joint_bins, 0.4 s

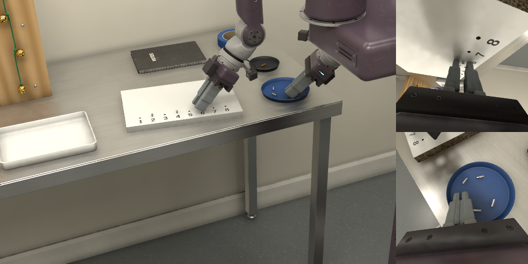R joints -36 55 62 63 154 43 0, 364 118 23, 31 61 -73, 89 -46 0, 4. L joints 7 65 32 86 76 -40 4, 386 369 36, 4 63 -78, -100 7 0, 14. Torso joints 847. Camera -1006 836 855, 81 -27 -52, -34 -94 -6

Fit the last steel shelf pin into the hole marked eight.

132 114 128 139 114 127 131 12 129 109 130 143 126 136 129 37 128
